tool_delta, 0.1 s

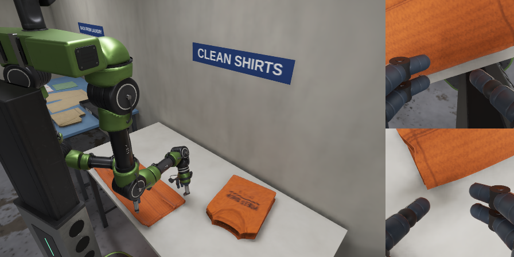R -61 930 945, -11 98 18, -47 -21 86, 40, tips 0 -29 146, 12 28 147, -12 28 147. L -292 933 834, -3 100 9, 26 10 -96, 40, tips 0 29 146, 12 -28 147, -12 -27 146. Base. Camera 1017, 0 50 87, 100 1 0

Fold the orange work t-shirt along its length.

R504499509508501489501t500500500i500500500m500500500 L516524504496499478499t500500500i500500500m500499500 B500500500
